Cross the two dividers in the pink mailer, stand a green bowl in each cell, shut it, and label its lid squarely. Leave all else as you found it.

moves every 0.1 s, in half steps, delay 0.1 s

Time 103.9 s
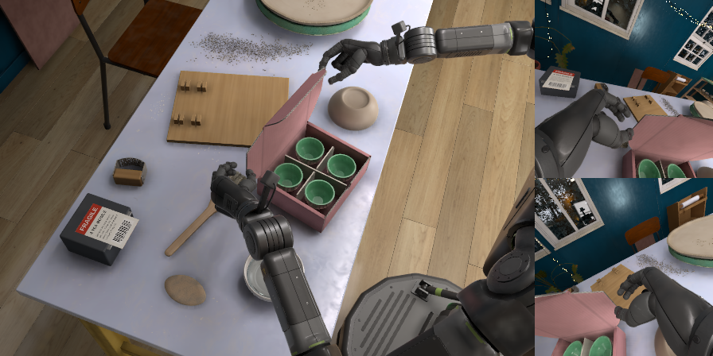C557 R542730476429550450442500582020t514529624i524564625m507564625r490540566l479539560e669703483 L491730402522550584597500475020t515471625i524435626m506436625r490460566l479461560e537718285

hold
hold
R497496494 L502498502
R493496489 L507498507
R488498479 L512498515
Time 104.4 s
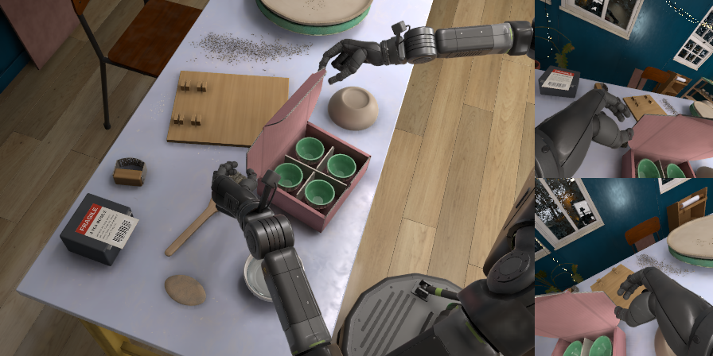C557 R542730475429550450442500582020t514529624i524564625m507564625r490540566l479539560e668703483 L492730403522550584597500475020t515471625i524435626m506436625r490460566l479461560e537719285

R483498474t501503500i500498500m500498500 L516498520
R483498474t501505500i500496500m500495500 L519498524e498510518
R487498477500500502500 L519498524t500497500i500504500m500503500
R492498485t500504500i500496500m500495500 L514498518t500495500i500506500m500505500
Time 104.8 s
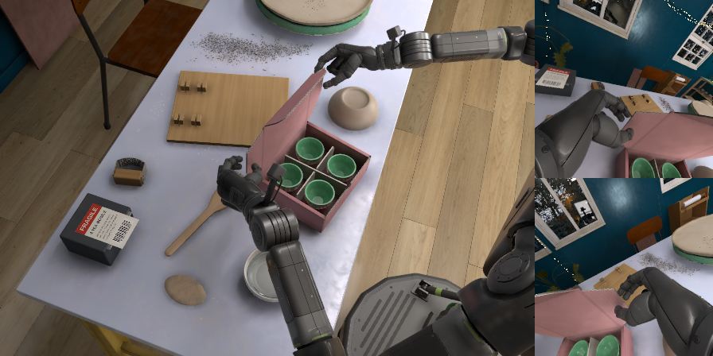C557 R538730470429550450442500582014t515533624i524561625m507561625r490540566l479539560e664707481 L495730408522550584597500475020t515471625i524435626m506436625r490460566l479461560e537721290

R497498492t500504500i500496500m500495500 L509498511t500495500i500507500m500505500
Rt500504500i500496500m500495500 L504498504t500495500i500507500m500505500
Rt500504500i500496500m500495500 Lt500495500i500507500m500505500
Rt500504500i500496500m500499500 L502498500t499495500i500507500m500506500
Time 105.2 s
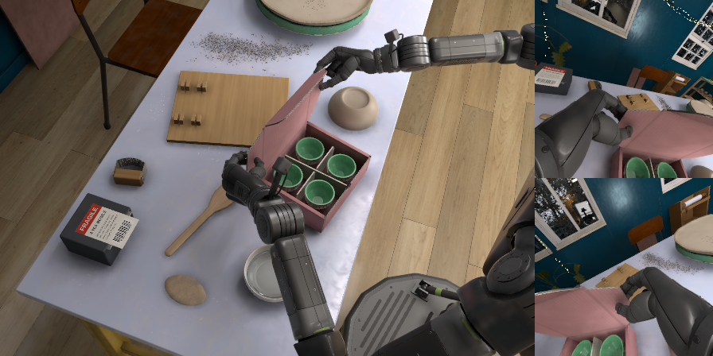C557 R537730469429550450442500582005t515537624i524557625m507556625r490540566l479539560e664708481 L496730410522550584597500475009t516466625i524442626m506441626r490460566l479461560e537722291

Rt500499500i500496500 Lt499495500m500506500
Ri500495500 Lt500499499i500503499m500501499
Rt500509497i499497499m499494498r500500499l500500499 Lt502482493i497510496m499508495r500500499l500500499
Rt503527489i497490495m498486493r500500497l501500498 Lt505466482i495516491m499515490r500500497l501500497
